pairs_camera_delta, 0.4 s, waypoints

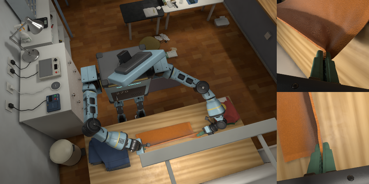R 43 435 1436, 39 38 84, 24 84 -49, 3. L 480 345 1484, -65 54 53, 70 14 70, 3. Base. Camera 2414, -1 -44 -90

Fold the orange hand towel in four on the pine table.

R: position x=+1 y=+4 z=+1 rotation rx=-0.8 ry=+0.0 rz=-0.1 grip=-3 | L: position x=+1 y=+4 z=+1 rotation rx=+0.0 ry=-0.2 rz=-0.4 grip=-2 | base forward=+0 left=+0 turn_left=+0.0
